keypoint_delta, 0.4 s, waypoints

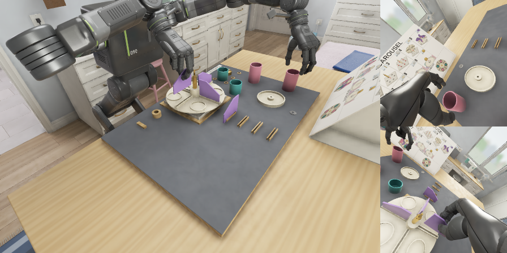R -37 304 606, 1 100 -1, 76 -1 -65, 0, tips 15 40 124, 24 54 125, 6 54 125, -10 42 56, -22 41 51. L 375 348 716, 0 100 0, -33 0 94, 67, tips 15 -6 124, 23 -88 125, 6 -88 125, -10 -40 66, -21 -39 60. Base. Camera 1341, -3 66 75, 100 5 0

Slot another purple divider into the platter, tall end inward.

R499538501498500501498500501t501513495i498493497m499494497r500500500l501500501 L501501499t500500500i500500500m500500500r500500500l500500499 B500500500
